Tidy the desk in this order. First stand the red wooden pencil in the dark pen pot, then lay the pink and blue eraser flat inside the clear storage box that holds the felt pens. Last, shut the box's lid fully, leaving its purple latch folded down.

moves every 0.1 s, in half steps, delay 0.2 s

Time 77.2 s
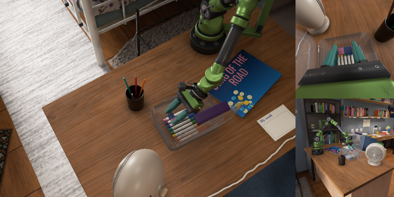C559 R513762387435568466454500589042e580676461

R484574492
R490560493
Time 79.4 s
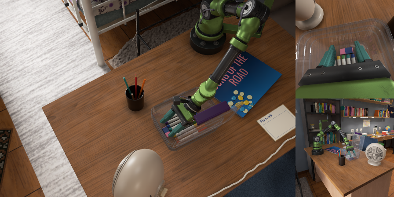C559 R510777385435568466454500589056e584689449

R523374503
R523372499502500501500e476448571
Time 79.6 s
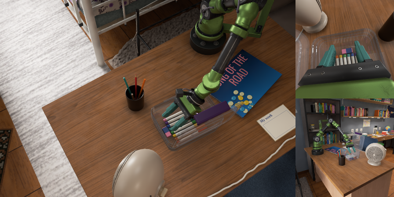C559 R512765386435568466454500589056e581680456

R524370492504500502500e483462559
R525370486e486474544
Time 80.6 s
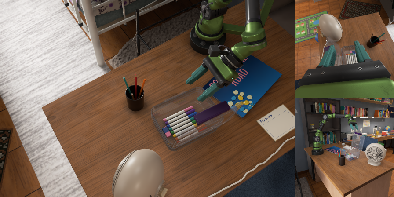C559 R530699378432567471454492588056e575668473

R558530458508500506500
R540554467507500504500
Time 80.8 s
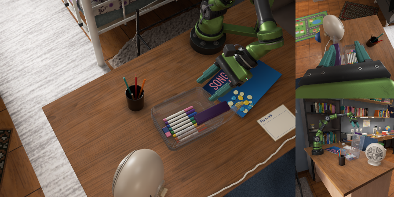C559 R537694374431567473454488588056e578672467

R520552479
R506538488
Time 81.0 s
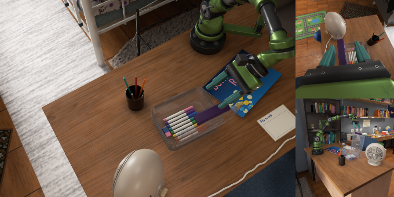C559 R543699369429566475454484588056e581677460

R501520494
hold
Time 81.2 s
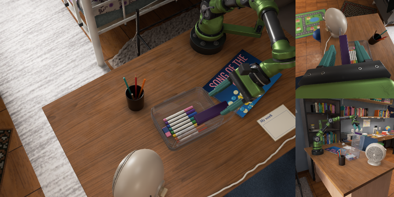C559 R545704368429566476455483587056e583680458

hold
R496508500
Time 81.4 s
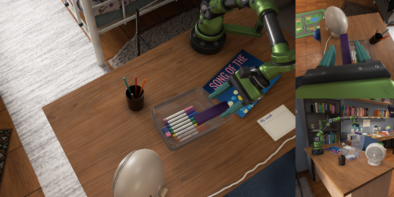C559 R545705367429566476454483587056e583680458

R491518500
R488528498
R484532496
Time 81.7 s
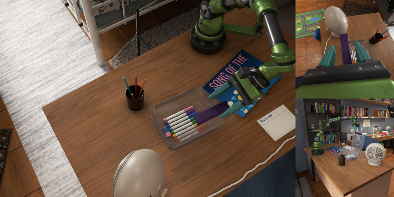C559 R544706367429566476455483587056e583680458

R486530497
R489522499
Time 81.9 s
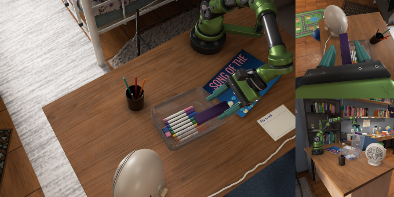C559 R543709367429566476454483587056e583680458

R496510500
hold
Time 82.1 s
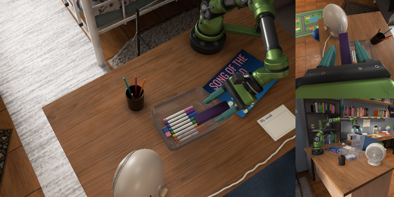C559 R541712366429566476455483587056e582680458

R500500500
hold
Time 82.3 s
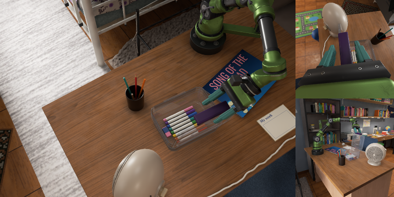C559 R541713366429566476454483587056e582679458

R500500500500502500460
R500500500500502500460
R500500500502500501460
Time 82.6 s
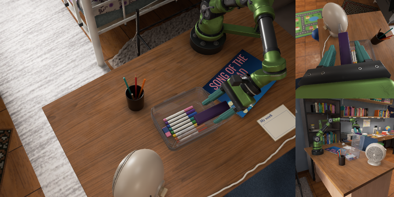C559 R541713366429566476455483587056e582679458

hold
hold
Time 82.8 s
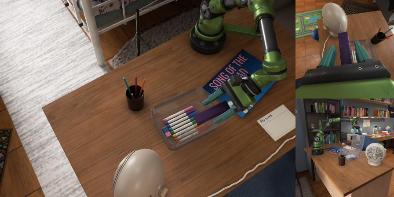C559 R541713366429566476455483588056e582680458

R500500500500500500460
hold
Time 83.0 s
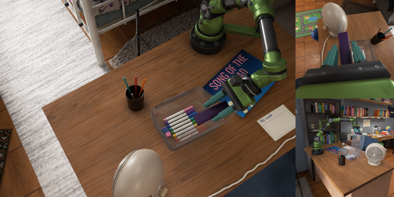C559 R541713366429566477455482587034e582680458

hold
R499500502
R496500507498500499500
R493498514496500498500
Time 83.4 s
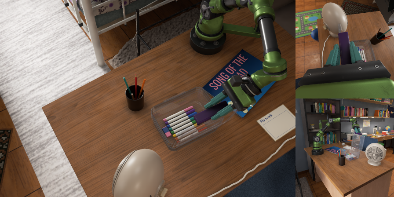C559 R541713366429566477455482587031e582680458

R486498527496500498500
R479498541495500497500
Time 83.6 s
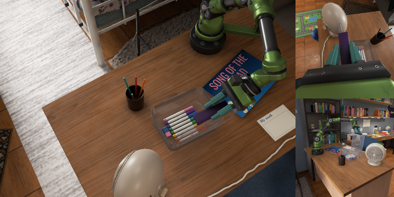C559 R541713367429566476455483588031e582679458

R471500555493500496500
R466504566491500495500
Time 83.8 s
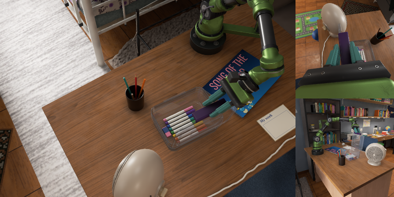C559 R539713369429566475455485588031e582676462

R462514573489502494500
R463520575490502493500
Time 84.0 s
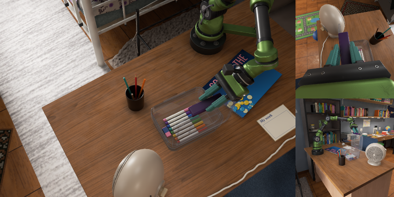C559 R536713375430566472454488588031e580671469

R463530575490502493500
R464538574490502493500
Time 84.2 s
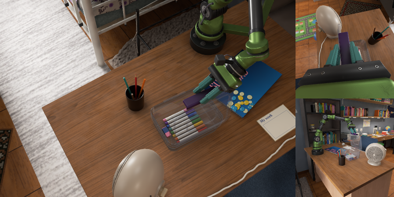C559 R532714383431566469454493588031e577666477

R466546570490502493500
R468552565490502493500
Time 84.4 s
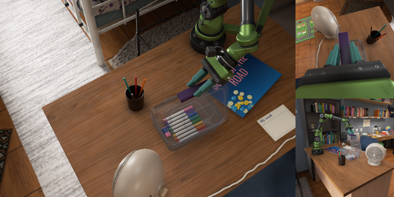C559 R528716390433566466454498589031e572662486

R471558559489500492500
R473564556489500492500
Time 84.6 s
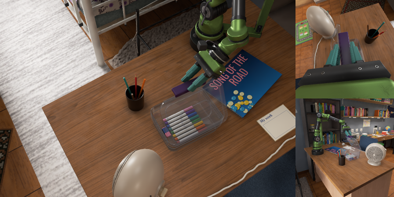C559 R524721398434566464454503589031e568660493

R476568551491500491500
R480572543490502493500
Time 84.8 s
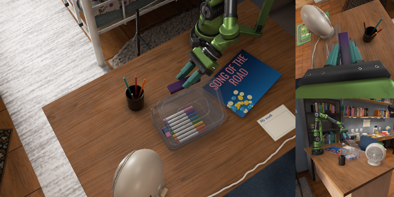C559 R521727404436565460454508588031e563659499

R481576537490502493500
R484576530490502493500
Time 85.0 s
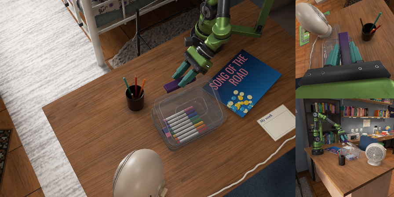C559 R518734410438566457454513588031e561659502

R490572524490502493500
R493566517490502493500
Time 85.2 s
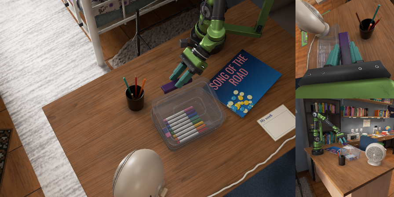C559 R516742414439565455454518587031e561659501

R496552512494500495500
R496538507496500495500e521508464
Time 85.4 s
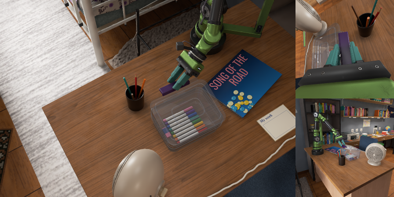C559 R515750416440564452455522586031e563659498

R498526504
R499516502
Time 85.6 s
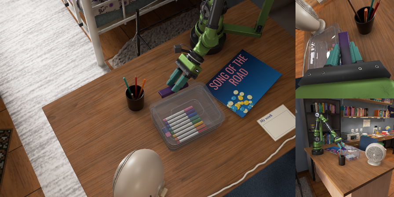C559 R515756417441564450455525586031e565660493

R500508500499502497500
R500506500
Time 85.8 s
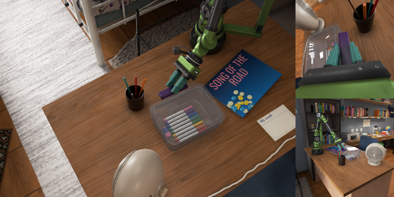C559 R514759418442564450455527585031e567660490

hold
hold
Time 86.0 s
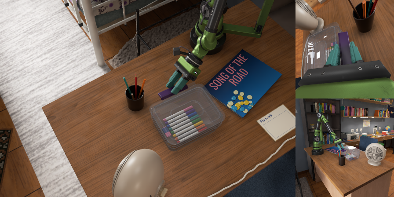C559 R514760418442564449456527585031e567661489

hold
R499500502500500500540
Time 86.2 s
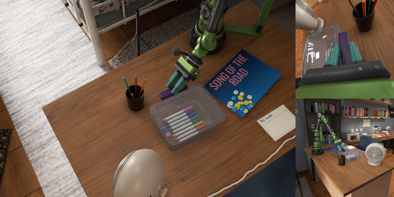C559 R514760418442564449456528585031e567661489

R499500502500500500540
R500500500500500500540
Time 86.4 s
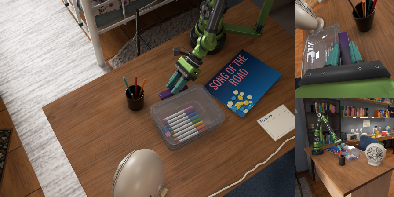C559 R514760418442564449456528585031e567661489

R500500500500500500540
R500500500500500500531
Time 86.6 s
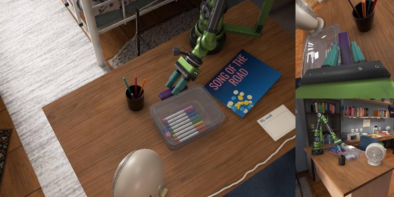C559 R514760418442564449456528585046e567661489

hold
hold
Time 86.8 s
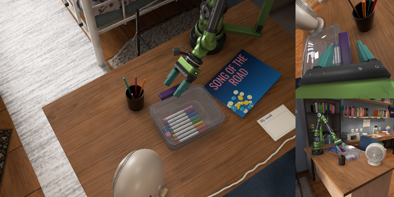C559 R514760418442564449456528585071e567661489

hold
R501494498498500499500
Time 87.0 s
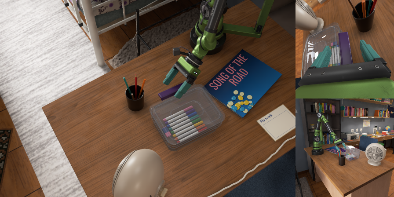C559 R514760418442564449456528585085e567661489

R503484495493500496500
R504472488488500494500
R507464481484500492500
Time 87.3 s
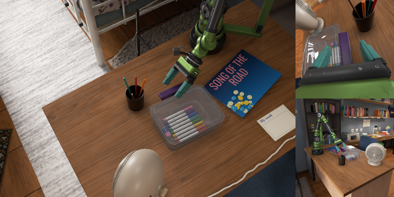C559 R514760418442564449456528585085e567661489

R512470477486500493500
R513488475491500495500
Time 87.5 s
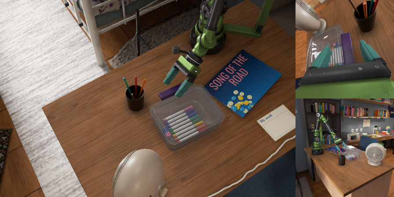C559 R515757417444563446457533584085e565660493

R510506480
R505520491
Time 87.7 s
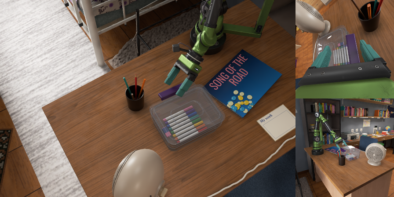C559 R516754414446562443458539582085e564659496

R502526496
R501530498
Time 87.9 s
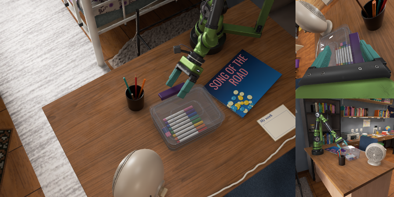C559 R517754412446561442458540581085e565660493

R505526496
R504522493
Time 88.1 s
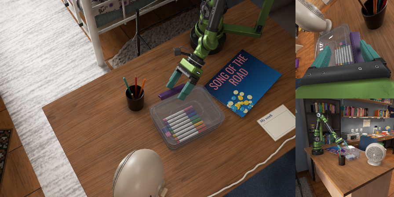C559 R517757412446561442458540581085e567661490

R504516493
R503508495
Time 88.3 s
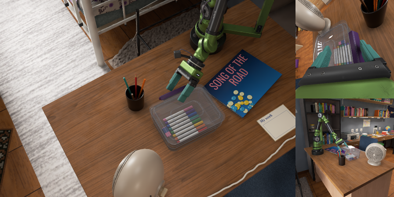C559 R518760411446561442458540581085e568662486

R503502495
hold
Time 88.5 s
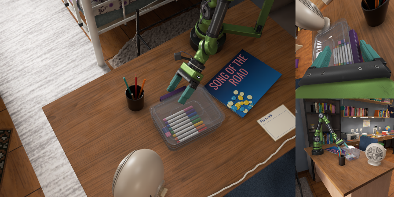C559 R518762411446561442458540581085e569662484

hold
R501500498498500499500
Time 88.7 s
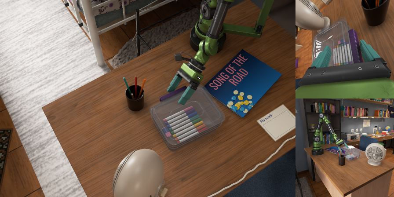C559 R518762410446561442458540582085e569663483

hold
hold
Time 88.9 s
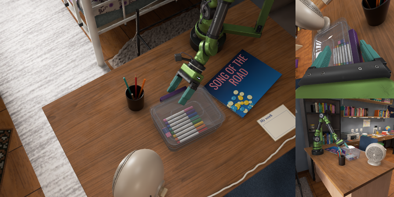C559 R518762410446561442458540582085e569663483

hold
R500492504
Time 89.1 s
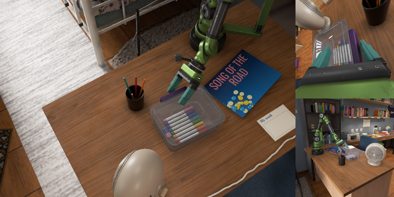C559 R518762410446561442458541581085e569663483

R496480512
R494462520
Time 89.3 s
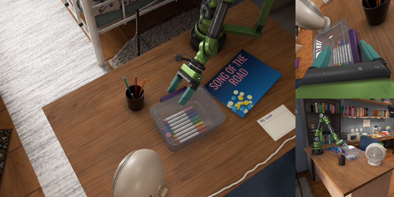C559 R518762410446561442458541581085e569663483

R494444524
R495428527
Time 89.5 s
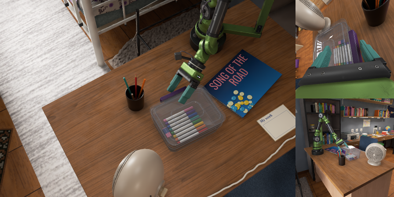C559 R518760411446561442458541581085e568662486

R496420529
R496420529e428508616
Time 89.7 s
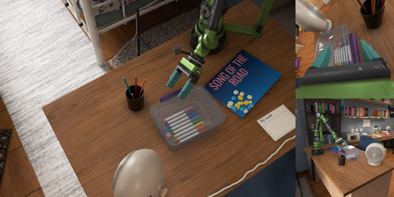C559 R517754414446561442458541581085e564660495

R497424528
R498440521
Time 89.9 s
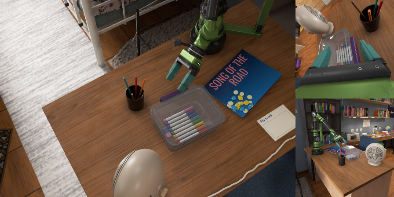C559 R517745417446561442459541581085e557659508

R499458515
R499476506
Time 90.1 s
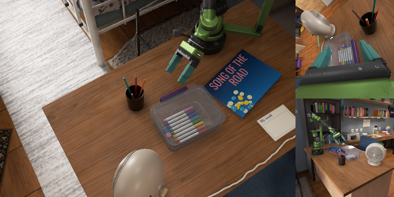C559 R517737420447561442458541581085e550660519

hold
hold
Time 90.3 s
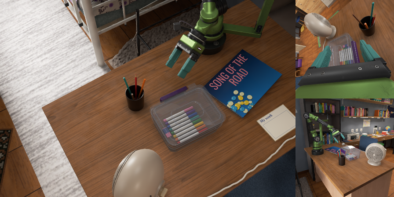C559 R517732421446561442458541581085e547662524

R500500500
hold
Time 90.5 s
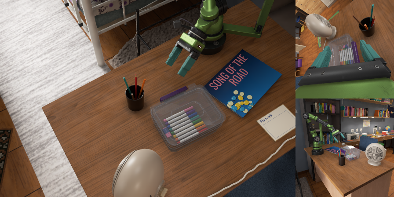C559 R517731422446561442458541581085e547662525

hold
hold
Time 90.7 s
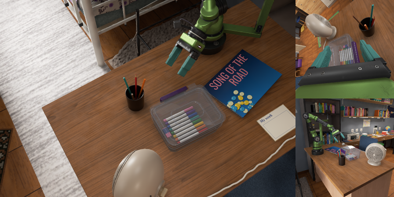C559 R517731422446561442458541581085e547662525

hold
hold
